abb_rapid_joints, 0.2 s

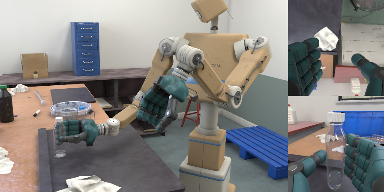R joints 0 24 82 100 31 16, 593 -567 117, 83 -55 0, -55 -83 -1, 39, tips 0 -35 179, 43 30 183, 14 30 183, -14 30 183, -43 30 183. L joints 58 -6 77 16 -103 -103, 676 -49 301, 35 -35 -87, 66 75 -3, 74, tips 0 51 180, 43 -48 183, 14 -48 183, -14 -48 183, -43 -48 183. Torso joints 591. Camera 1628 357 660, -87 -42 -25, -43 90 1
T_ROB_R: MoveAbsJ [-0.4,24.1,82.4,100.2,31.3,16.4], vmax, fine, tool0;
T_ROB_R: g_MoveTo 39.0;
T_ROB_R: Set_thumb [0.0,-34.6,179.1];
T_ROB_R: Set_index [42.7,30.2,183.2];
T_ROB_R: Set_middle [14.2,30.2,183.2];
T_ROB_R: Set_ring [-14.2,30.2,183.2];
T_ROB_R: Set_little [-42.7,30.2,183.2];
T_ROB_L: MoveAbsJ [58.3,-6.0,77.5,16.2,-103.2,-102.8], vmax, fine, tool0;
T_ROB_L: g_MoveTo 73.7;
T_ROB_L: Set_thumb [0.0,51.2,180.1];
T_ROB_L: Set_index [42.7,-48.3,183.3];
T_ROB_L: Set_middle [14.2,-48.3,183.3];
T_ROB_L: Set_ring [-14.2,-48.3,183.3];
T_ROB_L: Set_little [-42.7,-48.3,183.3];
Set_torso [591.2];

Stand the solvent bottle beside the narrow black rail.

T_ROB_R: MoveAbsJ [-0.3,23.7,81.5,99.5,31.1,16.8], vmax, fine, tool0;
T_ROB_R: g_MoveTo 24.0;
T_ROB_R: Set_thumb [0.0,-8.0,169.9];
T_ROB_R: Set_index [42.7,19.5,180.2];
T_ROB_R: Set_middle [14.2,19.5,180.2];
T_ROB_R: Set_ring [-14.2,19.5,180.2];
T_ROB_R: Set_little [-42.7,19.5,180.2];
T_ROB_L: g_MoveTo 75.3;
T_ROB_L: Set_thumb [0.0,51.9,180.2];
T_ROB_L: Set_index [42.7,-48.7,183.3];
T_ROB_L: Set_middle [14.2,-48.7,183.3];
T_ROB_L: Set_ring [-14.2,-48.7,183.3];
T_ROB_L: Set_little [-42.7,-48.7,183.3];
